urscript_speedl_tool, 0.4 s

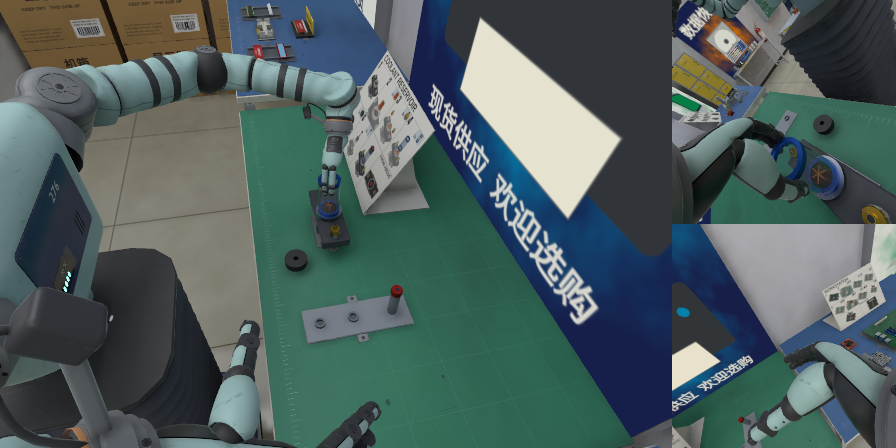R -12 273 108, 27 48 83, 82 33 -46, 81, tips 13 -10 103, 18 89 104, 3 90 105. L 3 632 710, 0 100 -2, 8 1 100, 50, tips 12 -9 105, 20 -72 105, 5 -71 106. Base. Camera 801, 2 74 67, 100 -3 0

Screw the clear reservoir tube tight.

speedl(in_tool([0.000, -0.002, 0.000, 0.00, 0.00, 0.00]), a=5) # right
rq_move(0) # right
set_thumb([0.000, 0.000, 0.000]) # right
set_index([0.000, 0.000, 0.000]) # right
set_middle([0.000, 0.000, 0.000]) # right
speedl(in_tool([0.003, 0.000, 0.003, -0.03, 0.00, -1.12]), a=5) # left
rq_move(76) # left
set_thumb([-0.001, 0.009, 0.000]) # left
set_index([0.002, -0.011, 0.000]) # left
set_middle([0.000, -0.013, 0.000]) # left
set_base([0.000, 0.000, 0.000])
